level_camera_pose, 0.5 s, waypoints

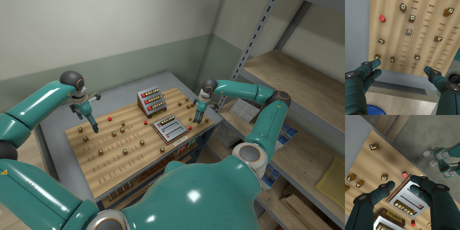R 233 683 601, 0 100 1, -17 1 -99, 31, tips 0 -25 145, 12 24 147, -12 23 147. L -297 625 459, 0 100 0, 73 0 -68, 93, tips 0 56 145, 12 -54 147, -12 -54 147. Base. Camera 1657, 10 75 66, 99 -14 0
R558671400500600501483501401031t500500500i500500500m500500500 L426656365500600500573500432093t500500500i500500500m500500500 B500500500

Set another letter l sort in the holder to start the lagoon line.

Rt500501500 Li500499500m500499500 B509518379
